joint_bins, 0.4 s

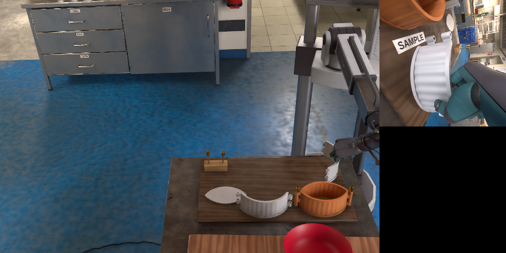R joints -18 81 178 -42 -108 68, 616 55 936, -54 -23 -81, 39 -92 0, 0, tips 16 43 121, 23 59 122, 7 56 123, -8 28 65, -17 31 57. Torso joints 708. Base. Camera 2151 25 2121, -76 -31 -57, -33 94 -6

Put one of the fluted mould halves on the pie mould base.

128 130 127 128 127 127 0 128 128 128 128 128 128 128 128 128 128 128 128 128 128 128 128 128 128 128
